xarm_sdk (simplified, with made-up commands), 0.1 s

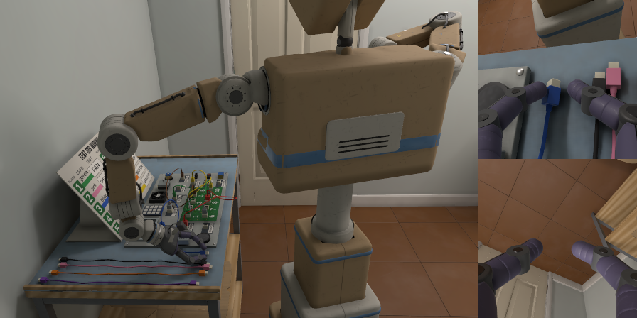R 321 -253 231, 17 4 -98, -26 97 -1, 26, tips 0 -21 146, 0 21 147. L 49 398 22, 6 -78 -62, -95 13 -27, 18, tips 0 18 146, 0 -17 147. Base. Camera -842 430 772, 88 -16 -45, -20 -98 -5
right.set_servo_cartesian([321.4, -253.4, 231.3, -179.7, 10.1, -164.9])
right.set_gripper_position(173)
right.move_thumb(0.0, -21.4, 146.2)
right.move_index(0.0, 20.9, 146.5)
left.set_servo_cartesian([49.1, 397.6, 22.3, -156.8, -47.3, -115.5])
left.set_gripper_position(121)
left.move_thumb(0.0, 17.5, 146.0)
left.move_index(0.0, -17.1, 146.6)
base.move(0.0, 0.0, 0.0)

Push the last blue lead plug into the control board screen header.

right.set_servo_cartesian([321.6, -253.4, 231.3, -179.7, 10.1, -165.0])
right.set_gripper_position(174)
right.move_thumb(0.0, -22.0, 146.2)
right.move_index(0.0, 21.8, 146.6)
left.set_servo_cartesian([49.3, 397.5, 22.4, -156.7, -47.3, -115.6])
left.set_gripper_position(123)
left.move_thumb(0.0, 18.0, 146.5)
left.move_index(0.0, -16.5, 147.0)
